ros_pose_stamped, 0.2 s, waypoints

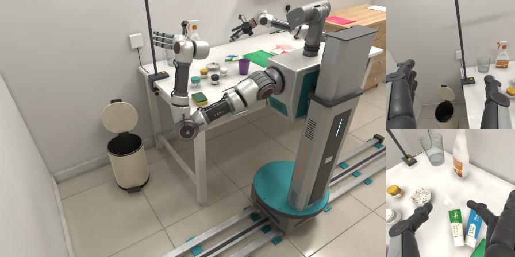R 777 -103 916, 50 64 -59, 77 -64 -4, 66, tips 0 -45 145, 23 103 129, 0 39 147, -23 103 129. L 438 503 1117, 99 8 -7, 6 -96 -27, 126, tips 0 76 145, 23 -74 147, 0 -74 147, -23 -74 147. Base. Camera -753 1022 1535, 72 -37 -59, -49 -87 -5
right_pose: {position: {x: 0.7774, y: -0.1029, z: 0.9157}, orientation: {x: -0.812, y: -0.370, z: -0.401, w: 0.210}}
right_gripper: {position: 0.0657}
right_thumb: {thumb_x: 0.0000, thumb_y: -0.0446, thumb_z: 0.1452}
right_index: {index_x: 0.0230, index_y: 0.1028, index_z: 0.1291}
right_middle: {middle_x: 0.0000, middle_y: 0.0389, middle_z: 0.1465}
right_ring: {ring_x: -0.0230, ring_y: 0.1028, ring_z: 0.1291}
left_pose: {position: {x: 0.4380, y: 0.5027, z: 1.1169}, orientation: {x: -0.728, y: 0.070, z: -0.672, w: 0.119}}
left_gripper: {position: 0.1261}
left_thumb: {thumb_x: 0.0000, thumb_y: 0.0758, thumb_z: 0.1449}
left_index: {index_x: 0.0230, index_y: -0.0741, index_z: 0.1465}
left_middle: {middle_x: 0.0000, middle_y: -0.0741, middle_z: 0.1465}
left_ring: {ring_x: -0.0230, ring_y: -0.0741, ring_z: 0.1465}
base: {forward: 0.0000, left: 0.0000, turn_left: 0.000}

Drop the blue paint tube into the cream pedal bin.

right_pose: {position: {x: 0.7896, y: -0.1211, z: 0.8972}, orientation: {x: -0.849, y: -0.318, z: -0.391, w: 0.160}}
right_gripper: {position: 0.0565}
right_thumb: {thumb_x: 0.0000, thumb_y: -0.0435, thumb_z: 0.1452}
right_index: {index_x: 0.0230, index_y: 0.1018, index_z: 0.1291}
right_middle: {middle_x: 0.0000, middle_y: 0.0379, middle_z: 0.1465}
right_ring: {ring_x: -0.0230, ring_y: 0.1018, ring_z: 0.1291}
left_pose: {position: {x: 0.4380, y: 0.5026, z: 1.1173}, orientation: {x: -0.727, y: 0.070, z: -0.672, w: 0.119}}
